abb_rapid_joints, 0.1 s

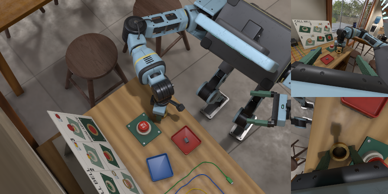R joints 143 33 -92 100 -78 93 -47, 539 -138 815, 0 0 -100, 91 41 0, 57. L joints 94 46 4 141 -81 76 14, 395 165 1054, 45 -87 -20, -89 -44 -10, 110. Torso joints 197. Base. Camera 1127 283 2481, -32 -28 -90, -64 77 -1
T_ROB_R: MoveAbsJ [142.8,33.1,-91.9,99.8,-78.2,93.3,-47.3], vmax, fine, tool0;
T_ROB_R: g_MoveTo 56.6;
T_ROB_L: MoveAbsJ [94.2,45.9,4.0,140.7,-80.9,75.8,14.0], vmax, fine, tool0;
T_ROB_L: g_MoveTo 110.0;
Set_torso [196.6];
Set_base [0.0,0.0,0.0];

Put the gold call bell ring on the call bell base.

T_ROB_R: MoveAbsJ [143.9,32.8,-91.0,99.1,-77.1,94.7,-47.5], vmax, fine, tool0;
T_ROB_R: g_MoveTo 46.3;
T_ROB_L: MoveAbsJ [94.2,45.9,4.1,140.8,-80.8,75.8,14.0], vmax, fine, tool0;
